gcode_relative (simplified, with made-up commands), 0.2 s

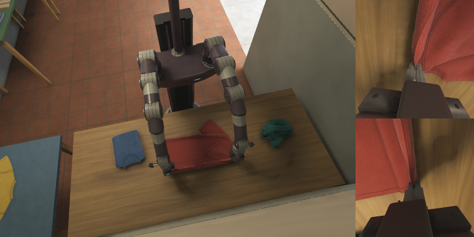R 597 -218 843, 11 0 -99, 99 0 11, 4. L 606 210 846, 12 0 -99, -99 0 -12, 4. Base. Camera 845 -120 2073, -44 2 -90, 20 98 -7

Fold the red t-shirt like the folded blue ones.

T1 G91 G1 X11.3 Y-0.5 Z-11.8 A-0.1 B-0.8 C0.0 S3.7
T2 G91 G1 X11.7 Y-0.5 Z-11.4 A0.1 B-0.3 C0.0 S3.1
